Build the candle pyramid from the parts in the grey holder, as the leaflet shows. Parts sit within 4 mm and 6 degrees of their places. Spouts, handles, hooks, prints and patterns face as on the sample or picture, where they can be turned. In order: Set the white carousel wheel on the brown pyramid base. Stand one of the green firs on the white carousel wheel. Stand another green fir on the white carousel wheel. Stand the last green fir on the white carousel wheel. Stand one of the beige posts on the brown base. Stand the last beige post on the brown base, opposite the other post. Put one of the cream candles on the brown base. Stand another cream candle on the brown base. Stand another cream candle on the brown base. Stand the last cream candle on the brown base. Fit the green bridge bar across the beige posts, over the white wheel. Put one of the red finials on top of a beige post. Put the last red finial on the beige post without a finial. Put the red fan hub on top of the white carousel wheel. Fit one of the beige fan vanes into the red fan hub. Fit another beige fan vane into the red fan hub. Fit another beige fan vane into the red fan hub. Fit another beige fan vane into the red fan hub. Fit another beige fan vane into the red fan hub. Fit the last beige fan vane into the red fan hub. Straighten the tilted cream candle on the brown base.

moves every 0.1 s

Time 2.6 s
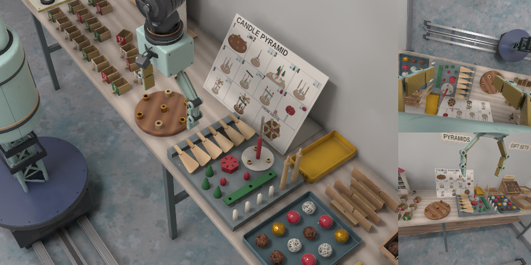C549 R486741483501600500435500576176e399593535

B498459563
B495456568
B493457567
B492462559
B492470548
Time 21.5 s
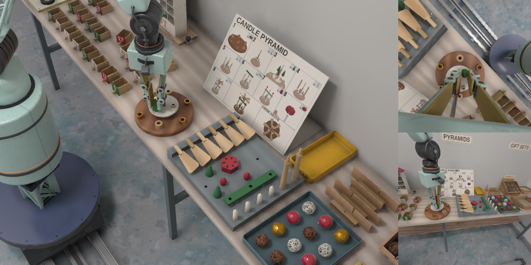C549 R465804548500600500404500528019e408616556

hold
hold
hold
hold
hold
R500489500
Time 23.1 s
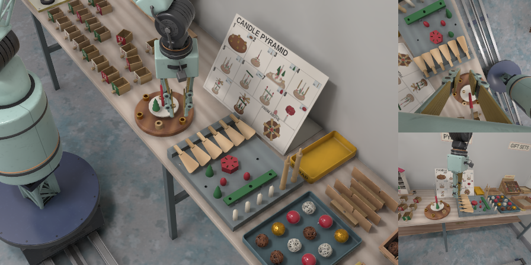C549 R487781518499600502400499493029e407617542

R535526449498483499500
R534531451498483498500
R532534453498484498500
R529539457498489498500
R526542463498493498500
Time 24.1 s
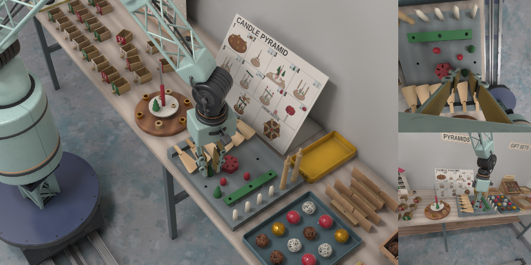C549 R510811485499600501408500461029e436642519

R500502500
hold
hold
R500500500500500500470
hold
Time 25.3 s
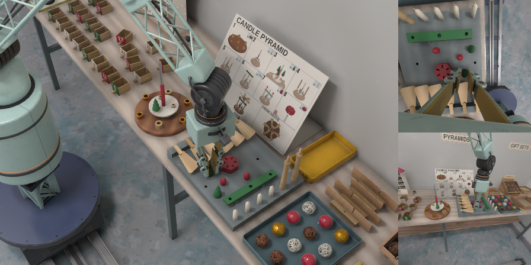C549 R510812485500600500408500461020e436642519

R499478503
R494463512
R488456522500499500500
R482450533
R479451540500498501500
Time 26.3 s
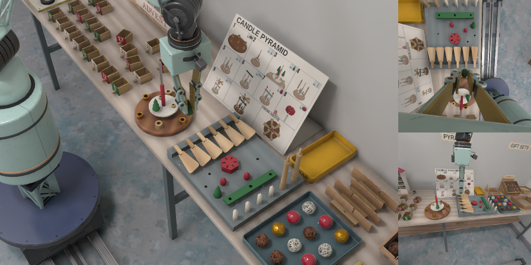C549 R493770517502600498411501454020e402614546

R473465552502497502500
R472467553502496502500
R471470555
R471473556502497502500
R471479556
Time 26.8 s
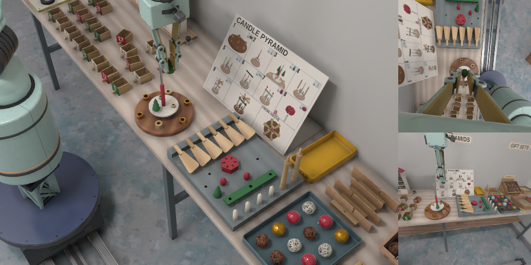C549 R478754545502600498414501450020e379604560

R474490551503498502500
R478505542
R486524526
R494540512
R499556503
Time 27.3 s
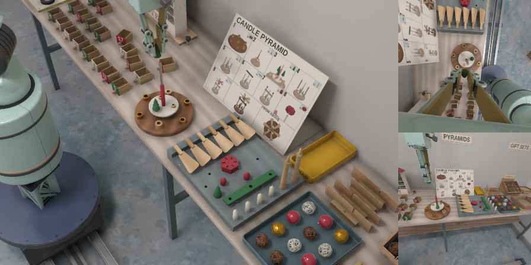C549 R469759563501600499415500448020e374603565

R500565501
R500568500
R500566500
R500555500
R500542500
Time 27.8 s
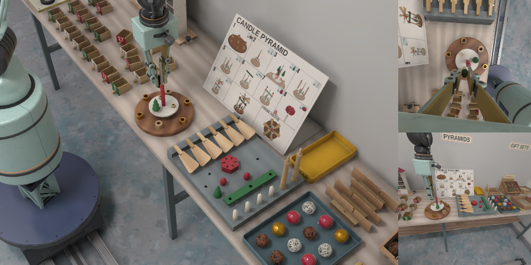C549 R469792563499600500415500448020e400612564

R499526500
R500515500
R499506501
R500504501
R500502500
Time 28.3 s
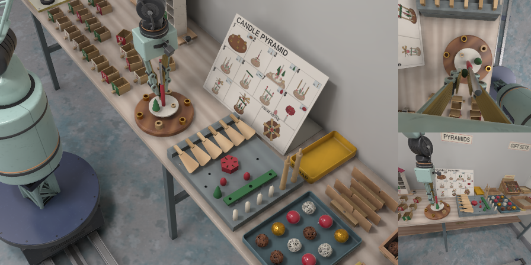C549 R469800563501600500414500448020e407615564

hold
hold
hold
hold
R500501500
R500502500
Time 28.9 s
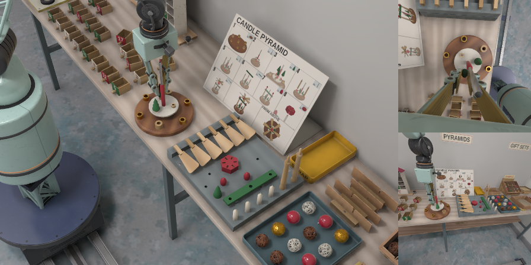C549 R469801563500600500414500448020e407615564

R500503500
R500503500
R500503500
R500503500
R500503500
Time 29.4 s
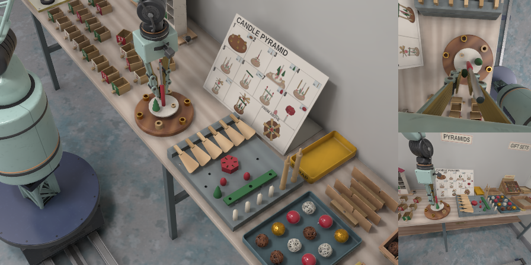C549 R469802563500600500414500448020e409616564

R500503500
R500503500
R500503500
hold
hold
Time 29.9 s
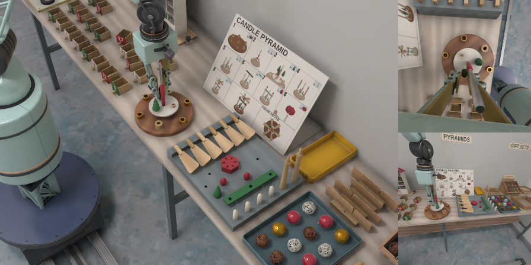C549 R469804563500600500414500448020e410616564

hold
R500500500500500500510
R500500500500500500509
hold
hold
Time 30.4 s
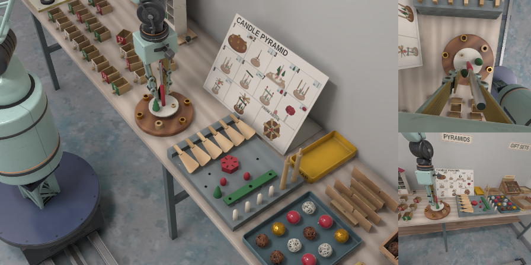C549 R469804563500600500414500448029e410616564

hold
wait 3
R500490500
R500479500
R499469500
R500468500
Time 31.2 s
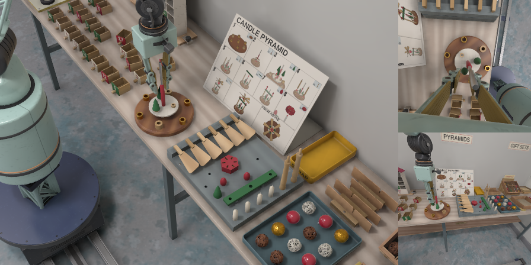C549 R469798563501600500414501448029e403613564

R500466500
R500466500
R500466500
R500466500
R501466500
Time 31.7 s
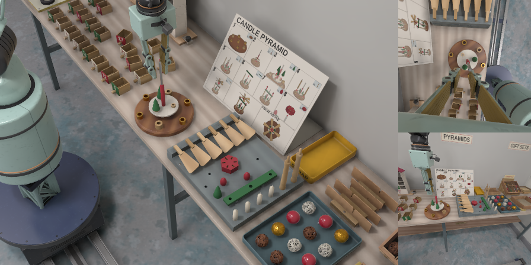C549 R469778563501600500415501448029e388607565

R500467500
R500466500
R500467499
R502470496
R505476491
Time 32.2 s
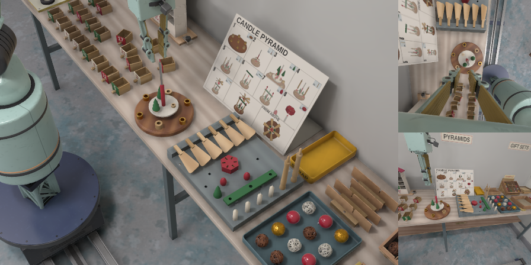C549 R469762562501600500415501448029e375603565

R512485476
R519495460
R525505447500501501500
R527511443499502501500
R528516441498503500500
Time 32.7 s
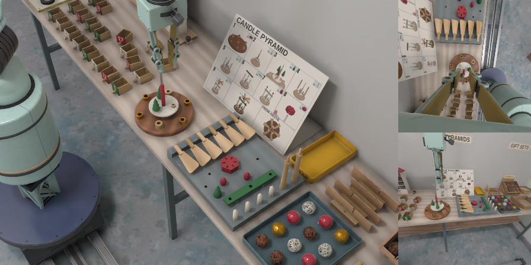C549 R479758542500600502414501449029e384606557

R527519442498503500500
R526520442498503499500
R527522443498503499500
R526524443497503499500
R526526444497503499500
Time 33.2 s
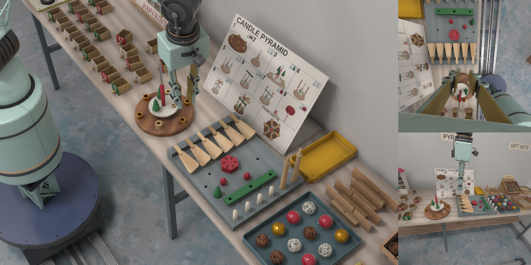C549 R493769513499600502411500454029e403615542

R526528445497503498500
R526530445498503498500
R525532446498503499500
R525534447
R524537450497502498500
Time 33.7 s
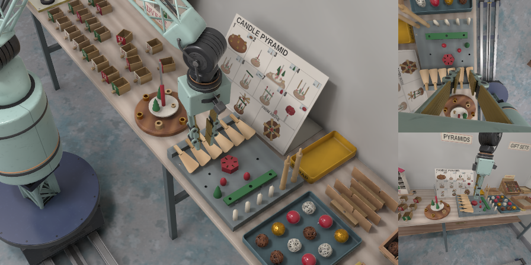C549 R505782488498600502409500458029e422629524

R522540452497503498500
R519545457
R517547464
R511541477
R505532490
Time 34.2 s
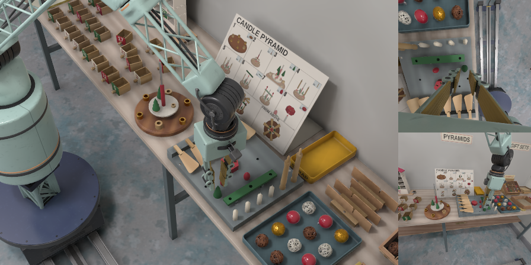C549 R516805465498600502408499461029e436647509

R501521497
R500514499
R500507500
hold
hold
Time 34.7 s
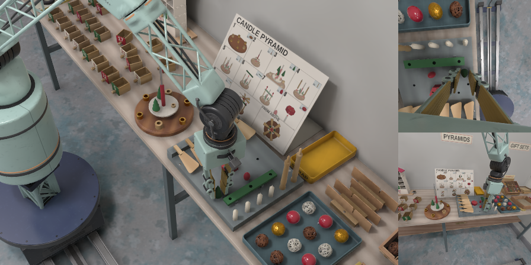C549 R516812465500600500408500461029e438649508

hold
R500500500500500500471
hold
hold
hold
hold
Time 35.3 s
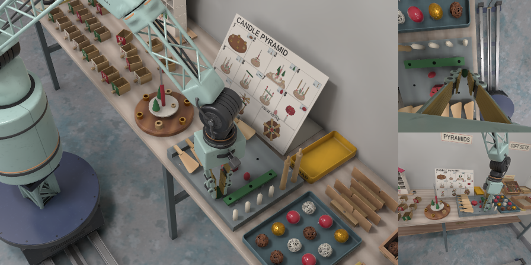C549 R516812465500600500408500461020e438649508

hold
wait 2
R500491501
R499480503
R494469515500499500500
R489466529500497500500
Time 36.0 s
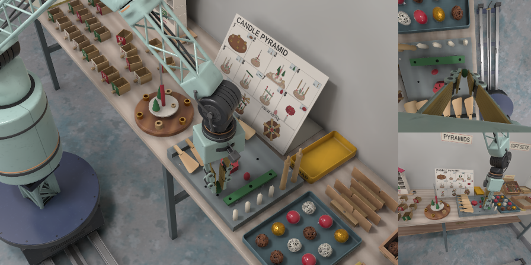C549 R515806466500600500408500460019e435645511

R483467545500493501500
R479473554500490501500
R477481558501487502500
R475485560502486502500
R475490561502486502500
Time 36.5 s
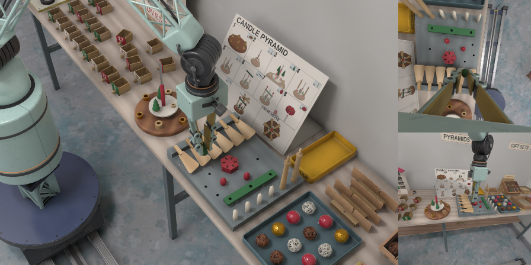C549 R504792494501600498417500444019e422628529

R476492561502486502500
R476495562502486502500
R475497562502486502500
R475500562502486501500
R476503562503487501500
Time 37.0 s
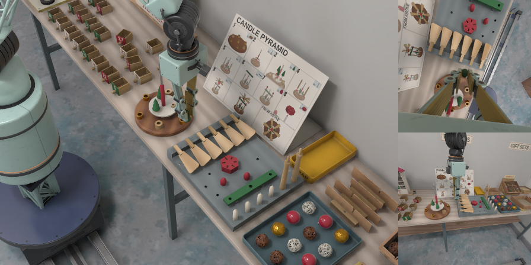C549 R491789526501600497434499425019e411618547

R476508561503489501500
R477513558503492502500
R482518545
R488522530
R494519515
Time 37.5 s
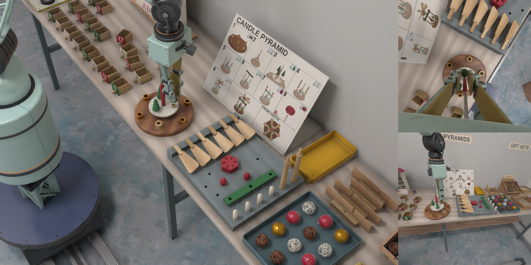C549 R480796551500600498443499418019e410617559

R499514505
R500508500
R501505500
hold
hold
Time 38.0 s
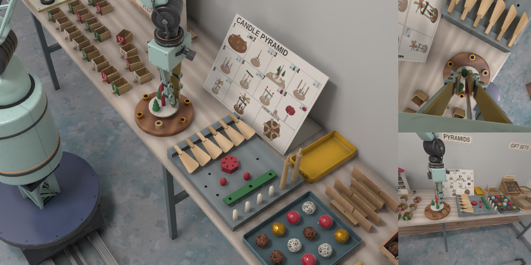C549 R480800552500600500443500418019e414618558

hold
R500500500
R499501500
R499502500
R500503500
R500503500
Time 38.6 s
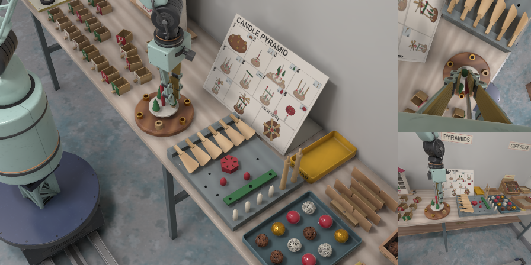C549 R480801552500600500443500418019e414619558

R500503500
R500503500
R500503500
R500503500
R500503500
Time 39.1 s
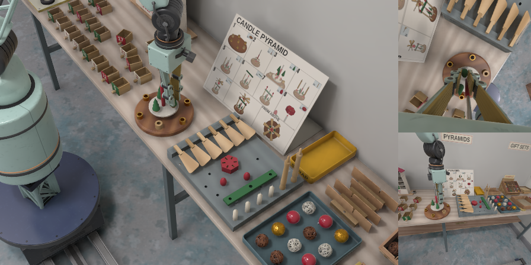C549 R480803552500600500443500418019e415619558

R500503500
hold
hold
hold
R500501500500500500510
R500501500500500500509
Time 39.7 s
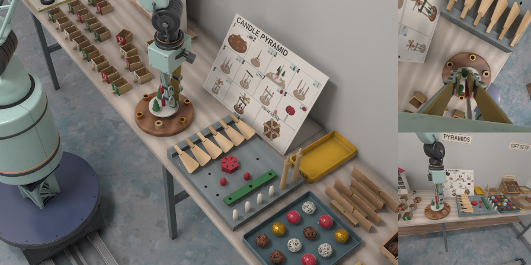C549 R480803552500600500443500418019e416620558

hold
hold
hold
hold
hold
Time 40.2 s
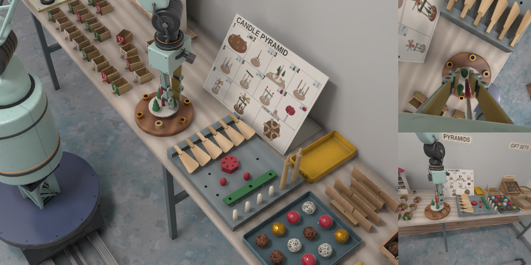C549 R480804552500600500443500418029e416620558

hold
R501489499
R503476497
R511464488
R523460479500501500500
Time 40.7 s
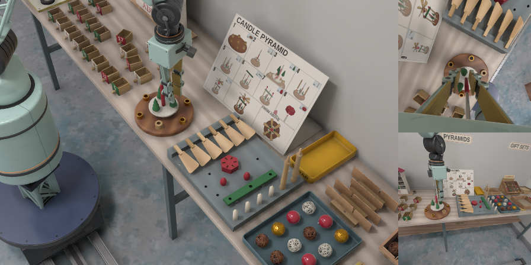C549 R481797552500600500443500418029e410617558

R532462469500503500500
R537466464500504500500
R542473459499505500500
R543477458499505500500
R544481457499505500500
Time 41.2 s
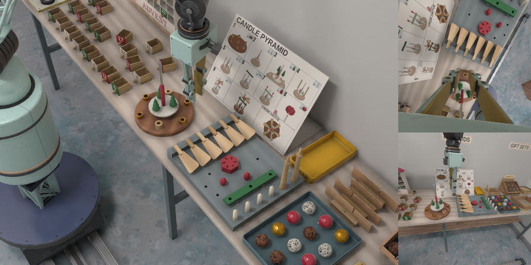C549 R501778533500600501437501422029e412618550

R545484456499505500500
R546487456499505499500
R546488455499506499500
R545490455498506498500
R546493455498505498500
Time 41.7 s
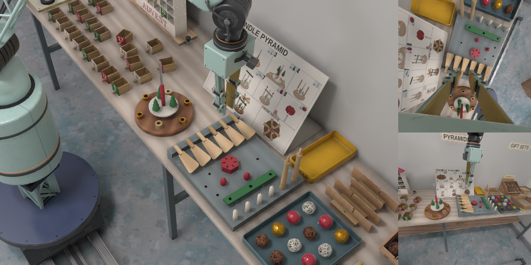C549 R524770510499600501430500428029e426629539

R546495455498505498500
R547496454499506498500
R547498455499505498500
R547501454498505498500
R547505455498504499500
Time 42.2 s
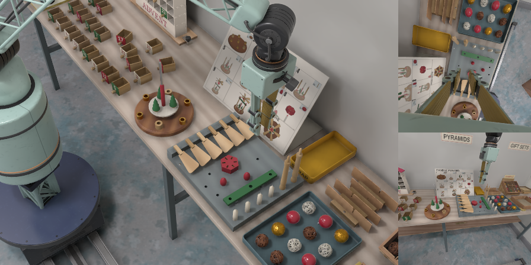C549 R548768488499600501424500435029e444647526

R545509456
R538515462499501498500
R529519472
R517518484
R507514493
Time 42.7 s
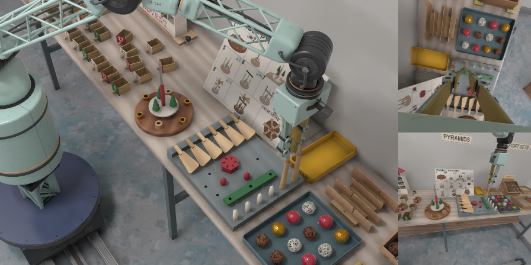C549 R565774472498600502423500437029e459669515

R501507498
hold
hold
R500501500499500499490
R500503500
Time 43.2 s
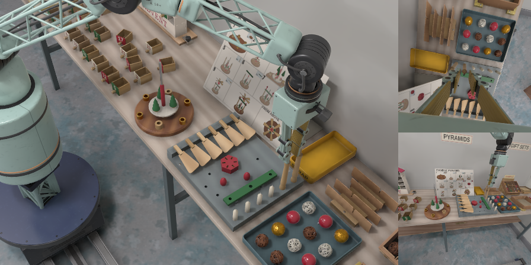C549 R566776471500600500423500437027e459668515

R500505500
R500508500
R500510500
R500510500
R500509500
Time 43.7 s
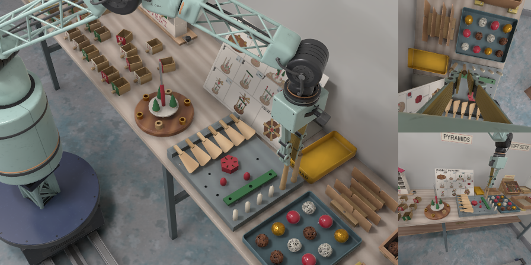C549 R566780471500600500423500437019e459669515

R500507500
R500504500
hold
R500500500
hold
R500500500500500500481
R500500500
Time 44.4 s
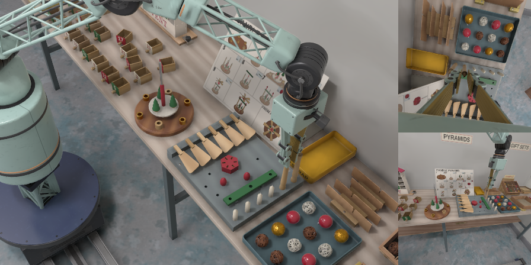C549 R566782471500600500423500437019e459669515

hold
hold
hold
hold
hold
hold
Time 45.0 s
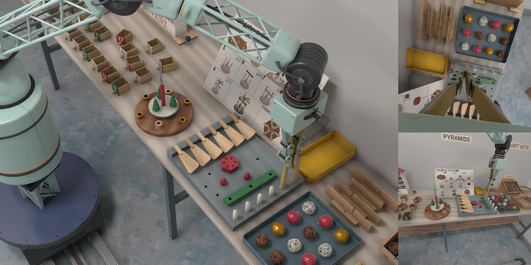C549 R566782471500600500423500437006e459669515

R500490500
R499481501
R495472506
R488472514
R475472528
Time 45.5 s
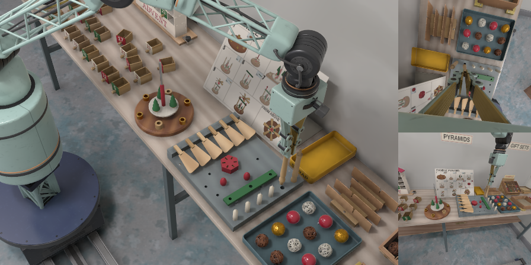C549 R564775473501600500423500437007e456663517

R464475541
R459480548
R457484550501500502500
R456489551
R455491551
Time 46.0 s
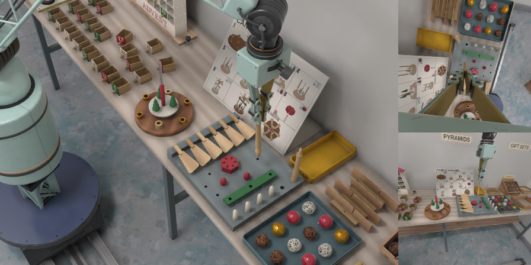C549 R543764497502600499423501437006e436637533

R455493551
R455494551
R456496552
R456496551
R456498551
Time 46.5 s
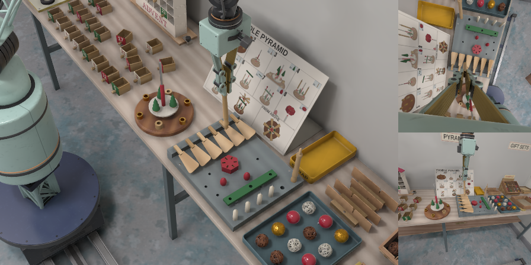C549 R521761521502600499423501437006e416621548

R455499551
R456501552
R456502552
R456504551
R456505551
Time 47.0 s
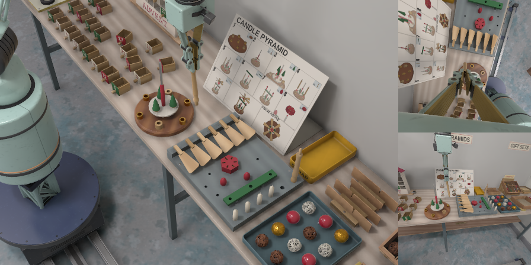C549 R497761548502600498423500437006e397610560

R457508551
R458512549
R466517540
R476520528
R489518515
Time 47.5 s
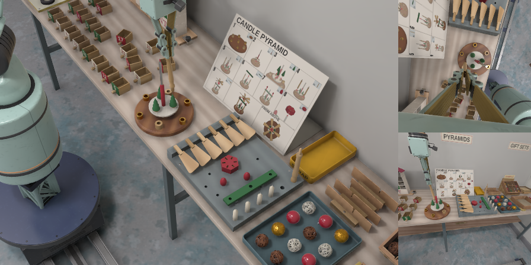C549 R476769572501600498423500437006e386606569

R497513505
R501508500
R501505500
hold
hold
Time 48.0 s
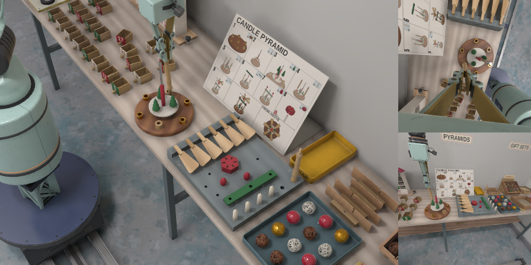C549 R475773573500600500423500437006e389607569

hold
R501494499503500502500
R502489499506500505500
R502495499506500505500
R502506500504500503500
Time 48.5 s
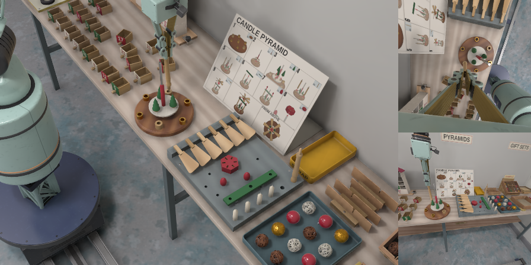C549 R475770573496600505423500437006e390608567

R500509500
hold
R500501500
hold
hold
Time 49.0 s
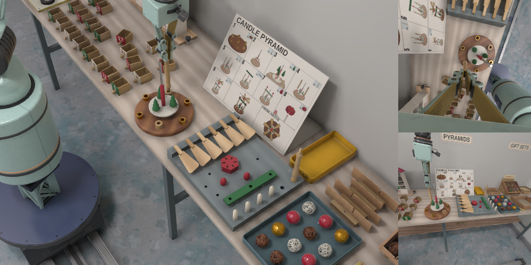C549 R475773573495600507423500437006e393609566

hold
R499501500
R499502501
R499503501
R500503500
R500504500
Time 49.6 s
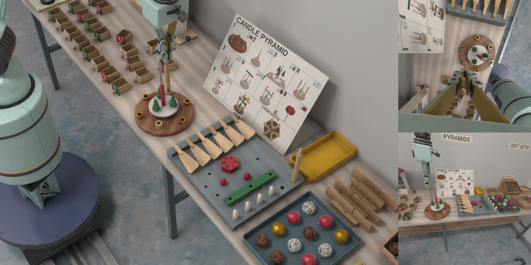C549 R475774573495600507423500437006e393609566

R500504500
R500506500
R500508500
R500510500
R500511500
